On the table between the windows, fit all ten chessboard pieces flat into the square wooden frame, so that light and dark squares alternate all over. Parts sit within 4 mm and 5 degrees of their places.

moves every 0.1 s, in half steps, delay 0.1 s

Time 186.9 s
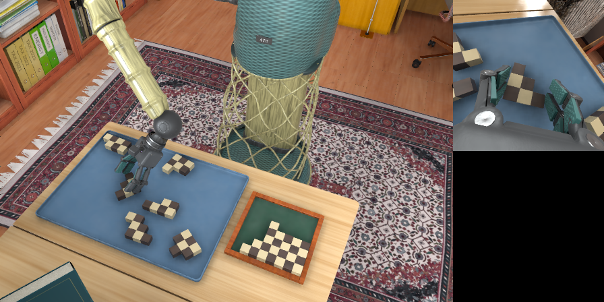C548 R423754447441574467451500587076e400635538

R500502500500500500490
R500500500500500500490
R502490499
R502476499
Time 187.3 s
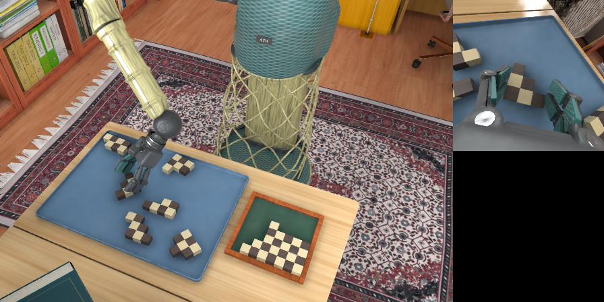C548 R423753447442574467451500587076e400635538

R505460497500498500500
R512454493500496500500
R530462484500488500500
R547474474500478500500
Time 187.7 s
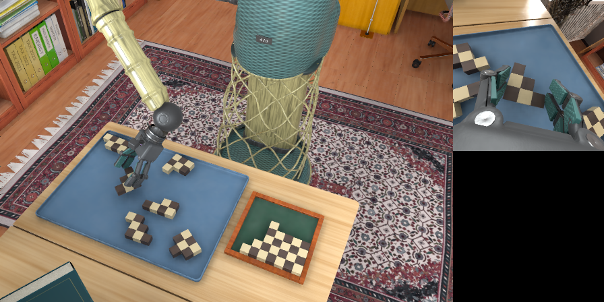C548 R426744445443574464447500585076e401629541

R553486468500470500500
R552494469500464500500
R549500473499462498500
R549502473499462498500
